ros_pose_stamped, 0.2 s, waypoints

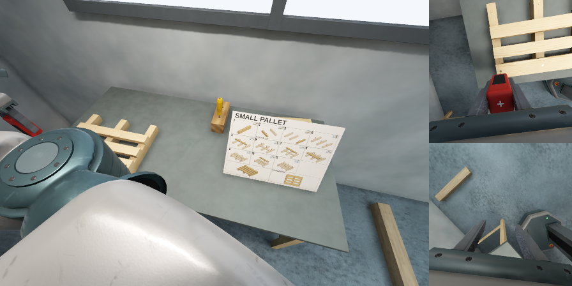R 423 -544 277, 0 0 -100, -91 40 0, 76. L 9 911 223, 0 1 -100, 40 -92 -1, 42. Base. Head 37 54. Camera 109 41 729, 47 36 -81, 61 -80 0
right_pose: {position: {x: 0.4229, y: -0.5444, z: 0.2769}, orientation: {x: -0.545, y: 0.838, z: 0.000, w: 0.002}}
right_gripper: {position: 0.0764}
left_pose: {position: {x: 0.0085, y: 0.9106, z: 0.2234}, orientation: {x: -0.979, y: -0.206, z: -0.001, w: 0.007}}
left_gripper: {position: 0.0418}
base: {forward: 0.0000, left: 0.0000, turn_left: 0.000}
head: {pan: 0.650, tilt: 0.939}

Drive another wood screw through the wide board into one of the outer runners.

right_pose: {position: {x: 0.4229, y: -0.5433, z: 0.2779}, orientation: {x: -0.545, y: 0.838, z: -0.001, w: 0.001}}
left_pose: {position: {x: 0.0077, y: 0.9100, z: 0.2140}, orientation: {x: -0.980, y: -0.201, z: 0.000, w: 0.000}}
left_gripper: {position: 0.0319}
base: {forward: -0.0001, left: -0.0002, turn_left: 0.000}
